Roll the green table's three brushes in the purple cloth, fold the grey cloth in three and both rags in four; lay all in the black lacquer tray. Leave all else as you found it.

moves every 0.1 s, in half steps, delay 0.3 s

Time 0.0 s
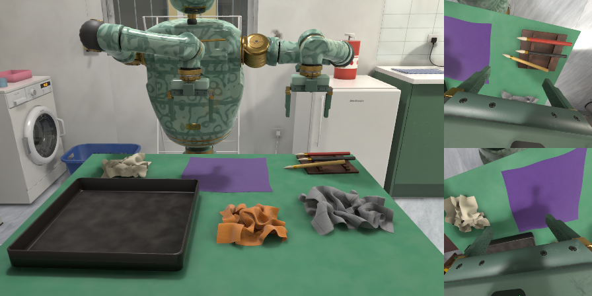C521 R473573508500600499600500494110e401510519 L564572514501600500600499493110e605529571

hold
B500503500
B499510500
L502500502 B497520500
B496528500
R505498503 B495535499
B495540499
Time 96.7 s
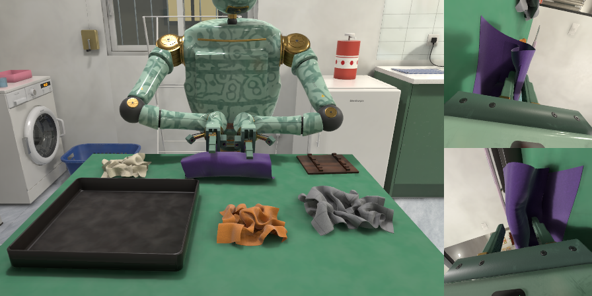C521 R489600492499527404500596527064e418572539 L518601490499524403500403476015e590579536

R500496514535500500500
R500494510535500500500
R501494506532500498500
R501494504530502499500e504486487
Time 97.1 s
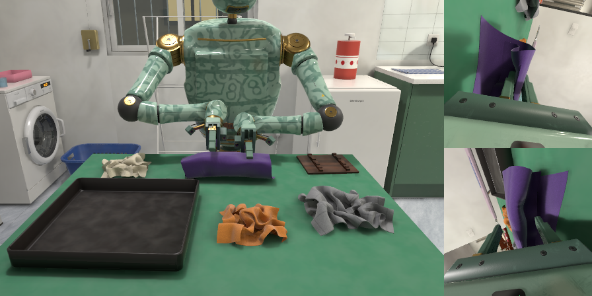C521 R489599495500547412500588547070e417571539 L518601490499524403500403476015e590579536

R499492504533502500500
R500490502535500500500
R500492502533500500500
R500492502533500500500
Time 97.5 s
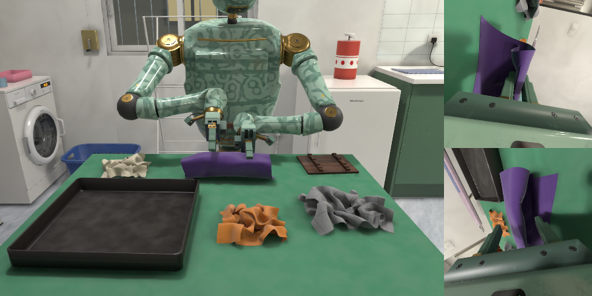C521 R489598497500567426501574567070e417569538 L518601490499524403500403476015e590579536

R501494504535500500500
R500494502535500500500
R498496500533500500500
R498498500531500501500
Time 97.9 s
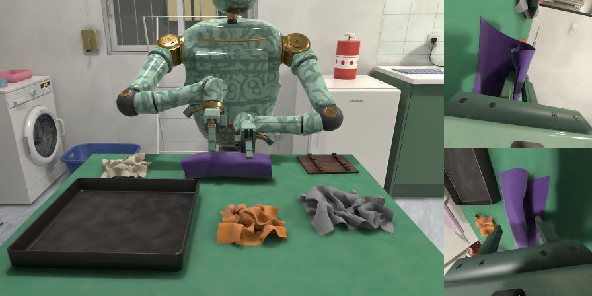C521 R489596497500584446500554584070e418565535 L518601490499524403500403476015e590579536

R500498500533502500500
R502500500535502500500
R500500498535500500500
R500500498535500500500
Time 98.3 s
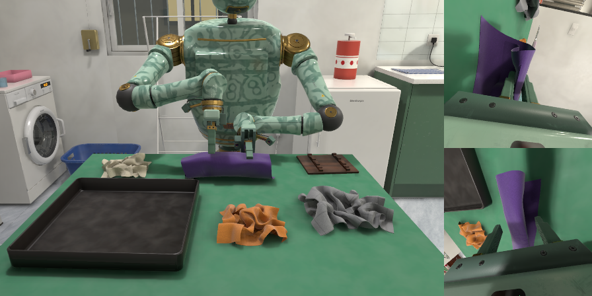C521 R489596497500595468500532595070e419560531 L518601490499524403500403476015e590579536

R500500498535500500500
R500500498532500498500
R500500498530500499500
R500500498526500499500
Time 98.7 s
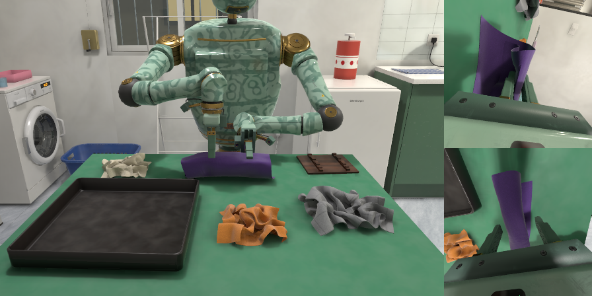C521 R489596497500600495500505600070e423555528 L518601490499524403500403476015e590579536

R500502498522500500500
R500504498516500501500
R500504498510502500497
R500506502
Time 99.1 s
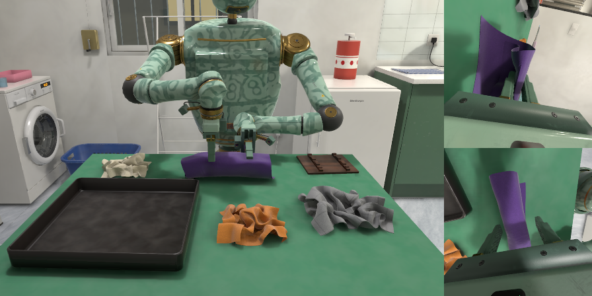C521 R489597496500599517500483599070e427551525 L518601490499524403500403476015e590579536

R501508504502500500494
R499512504e503516504
R499514504500500500496
R501514504
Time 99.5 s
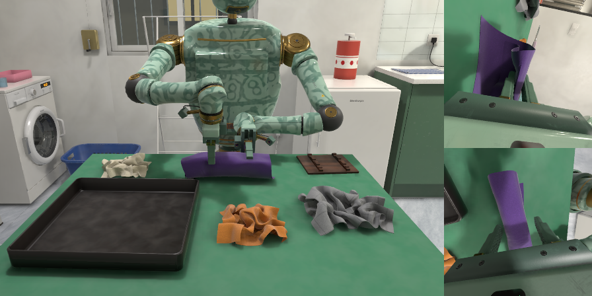C521 R489598496500597524501476597064e430551524 L518601490499524403500403476015e590579536

R501512504
hold
hold
hold
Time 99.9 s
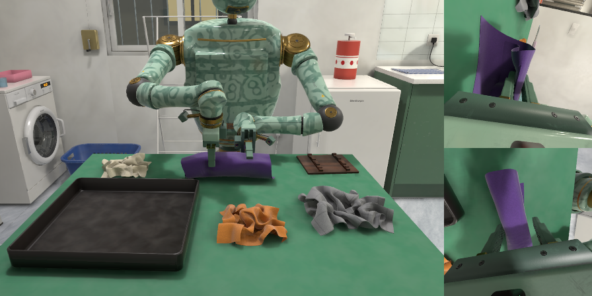C521 R489601497500597524500476597060e430554525 L518601490499524403500403476015e590579536

hold
R500500502500500500492
hold
R500500502500500500491
hold
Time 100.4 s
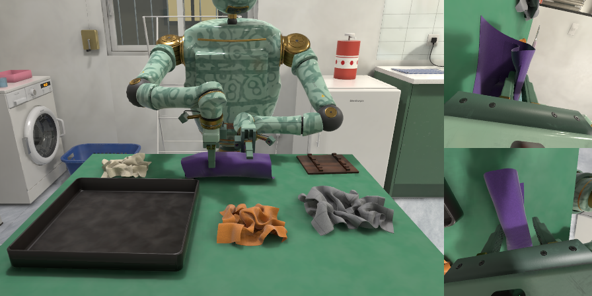C521 R489602497500597524500476597056e430554526 L518601490499524403500403476015e590579536

R500498502500500500490
R500498500500500500490
R500498500500498500490
R500500502500500500490
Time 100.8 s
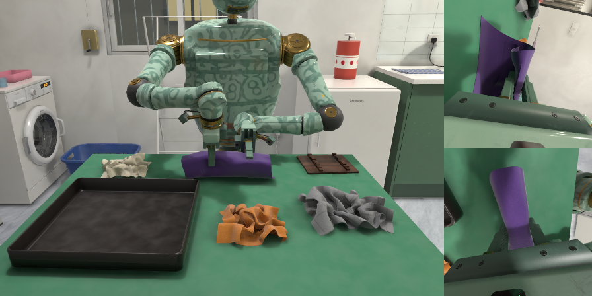C521 R489602497500597524501476597041e430555526 L518601490499524403500403476015e590579536

R500500502500500500490
hold
hold
R500498502
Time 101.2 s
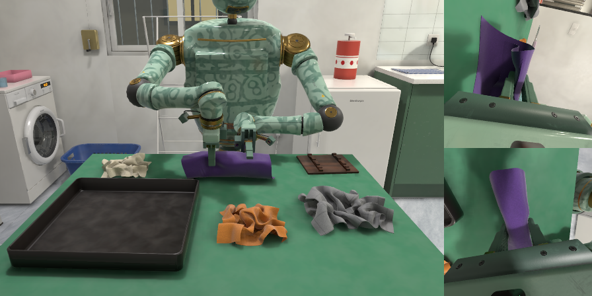C521 R489602497500597524501476597040e430554526 L518601490499524403500403476015e590579536

hold
hold
hold
hold
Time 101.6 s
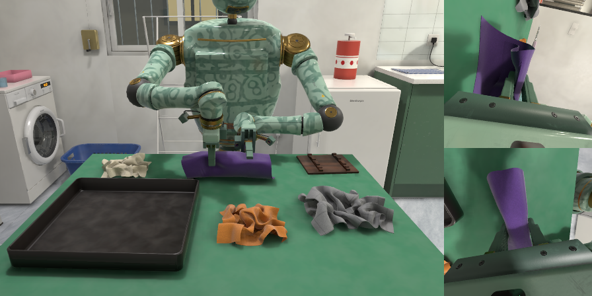C521 R489602497500597524501476597040e430554526 L518601490499524403500403476015e590579536

L500500500500500500510
Le497496494
hold
hold
L501498504500500500525
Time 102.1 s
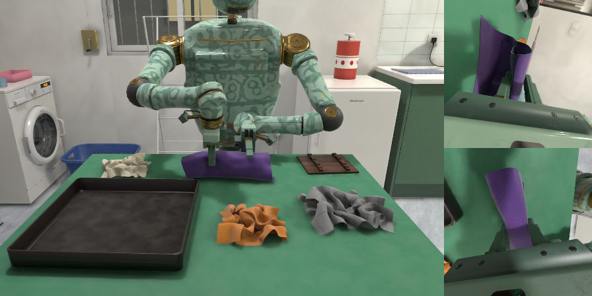C521 R489602497500597524500476597039e430554526 L518601490499524403500403476025e590579536

hold
L501498504502500500506
L499498508506500499500
L500496512514500500507
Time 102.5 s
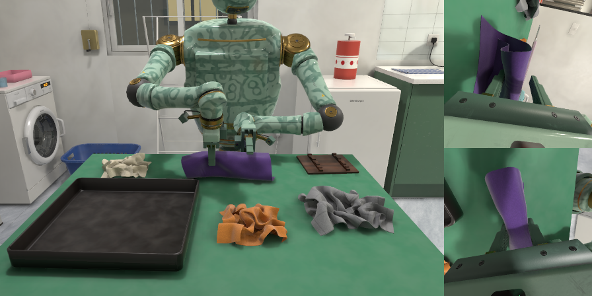C521 R489602497500597524500476597039e430554525 L518601490499524403500403476050e589579535

L499496516522500500500
L499496518531500501506
L501496516535498500500e497506507
L500494514533498500500e494504503
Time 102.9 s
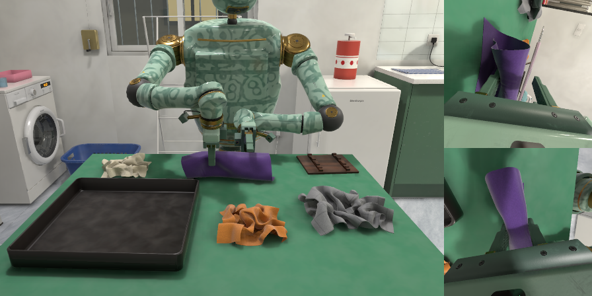C521 R489602497500597524500476597039e430554525 L518600492499532405500405468063e590579536

L500494510532500498500
L499494506532500498500
L501492504533500500500
L501492504533500500500
